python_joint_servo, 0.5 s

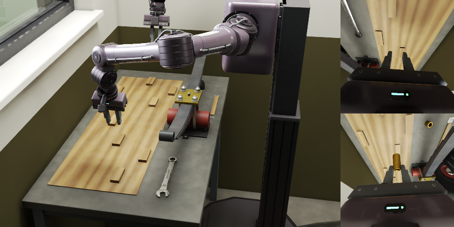R joints 118 65 -116 103 -76 25 40, 469 -280 268, 0 29 -96, -100 0 0, 21. L joints 108 61 -121 95 -64 21 35, 492 294 178, 0 -30 -96, 100 0 0, 29. Torso joints 774. Base. Camera 2 1666 988, 18 -86 -48, -98 -20 -1
right.servo_j([2.063, 1.129, -2.023, 1.806, -1.326, 0.429, 0.691])
right.gripper.move(0.021)
left.servo_j([1.878, 1.066, -2.114, 1.663, -1.111, 0.369, 0.616])
left.gripper.move(0.029)
torso.move(0.774)
base.move(0.000, 0.000, 0.000)

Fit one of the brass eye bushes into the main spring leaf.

right.servo_j([2.071, 1.143, -2.020, 1.826, -1.331, 0.424, 0.696])
right.gripper.move(0.000)
left.servo_j([1.887, 1.084, -2.113, 1.685, -1.115, 0.359, 0.618])
base.move(-0.072, -0.001, -0.002)
